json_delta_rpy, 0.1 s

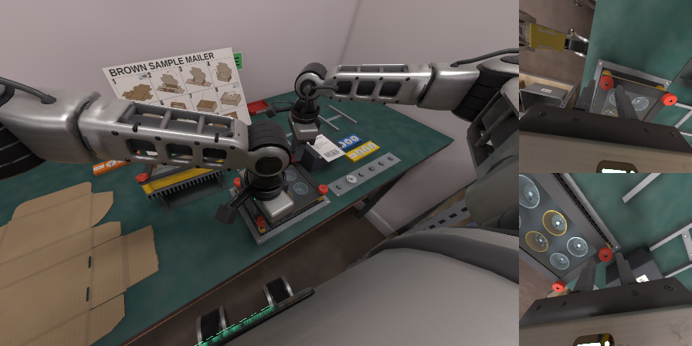R 432 -285 90, 0 0 -100, 96 -29 0, 36. L 272 -107 89, 0 0 -100, 99 17 0, 36. Base. Head -23 50. Camera 111 -30 459, 59 -25 -77, -39 -92 0

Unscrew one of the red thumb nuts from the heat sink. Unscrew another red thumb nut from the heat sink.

{"right": {"position": {"x": 0.7, "y": 0.3, "z": -4.7}, "rotation": {"roll": -0.2, "pitch": 0.1, "yaw": -0.4}}, "left": {"position": {"x": 0.7, "y": 0.3, "z": -4.3}, "rotation": {"roll": 0.0, "pitch": 0.0, "yaw": -0.3}}}
